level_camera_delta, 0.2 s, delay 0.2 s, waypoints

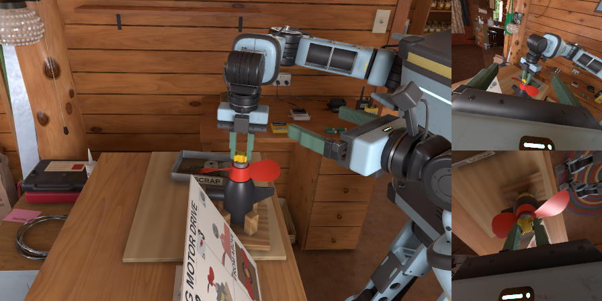R 48 417 719, 0 100 0, 99 0 -15, 27. L 160 230 501, -59 7 81, 81 -2 59, 110. Camera 658, 1 49 87, 100 -3 0

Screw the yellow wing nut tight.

R500500502501604500473 L500500500
